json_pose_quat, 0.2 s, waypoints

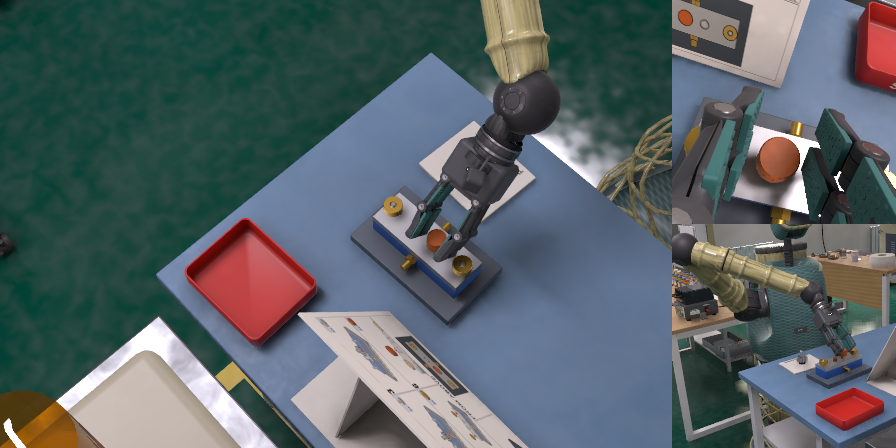R 690 36 104, 65 27 -71, 38 -92 0, 40. Camera 999 560 1360, -13 -43 -89, -93 38 -4
{"arm": {"position": [0.690, 0.036, 0.104], "rotation": [0.076, -0.906, -0.180, -0.375], "gripper": 0.040}}

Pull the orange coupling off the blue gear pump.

{"arm": {"position": [0.691, 0.036, 0.104], "rotation": [0.078, -0.907, -0.179, -0.372], "gripper": 0.015}}
